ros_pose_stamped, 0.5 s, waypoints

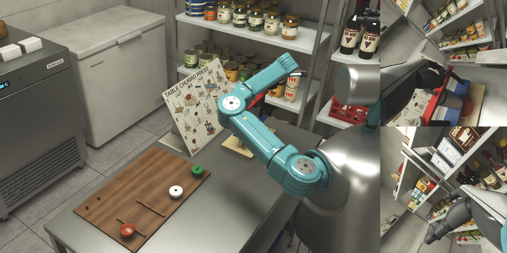R 498 -317 547, 86 50 3, 50 -86 -2, 96, tips 15 -12 123, 21 106 124, 4 106 125. L 572 16 241, 4 -2 -100, -99 11 -5, 0, tips 33 -78 95, 27 -100 125, 6 -41 64. Base. Camera -437 817 991, 74 -33 -59, -41 -91 0
right_pose: {position: {x: 0.4984, y: -0.3173, z: 0.5467}, orientation: {x: -0.674, y: -0.173, z: -0.692, w: 0.194}}
right_gripper: {position: 0.0960}
right_thumb: {thumb_x: 0.0150, thumb_y: -0.0120, thumb_z: 0.1231}
right_index: {index_x: 0.0212, index_y: 0.1056, index_z: 0.1242}
right_middle: {middle_x: 0.0040, middle_y: 0.1063, middle_z: 0.1253}
left_pose: {position: {x: 0.5717, y: 0.0158, z: 0.2413}, orientation: {x: -0.668, y: 0.744, z: -0.023, w: 0.010}}
left_gripper: {position: 0.0000}
left_thumb: {thumb_x: 0.0329, thumb_y: -0.0781, thumb_z: 0.0947}
left_index: {index_x: 0.0271, index_y: -0.0999, index_z: 0.1247}
left_middle: {middle_x: 0.0056, middle_y: -0.0405, middle_z: 0.0638}
base: {forward: 0.0000, left: 0.0000, turn_left: 0.000}

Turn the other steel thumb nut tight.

right_pose: {position: {x: 0.4993, y: -0.3161, z: 0.5470}, orientation: {x: -0.674, y: -0.174, z: -0.692, w: 0.194}}
left_pose: {position: {x: 0.5702, y: 0.0168, z: 0.2394}, orientation: {x: -0.671, y: 0.741, z: -0.019, w: 0.006}}
left_thumb: {thumb_x: 0.0331, thumb_y: -0.0786, thumb_z: 0.0943}
left_index: {index_x: 0.0232, index_y: -0.1042, index_z: 0.1236}
left_middle: {middle_x: 0.0055, middle_y: -0.0406, middle_z: 0.0644}
base: {forward: 0.0002, left: 0.0000, turn_left: 0.000}
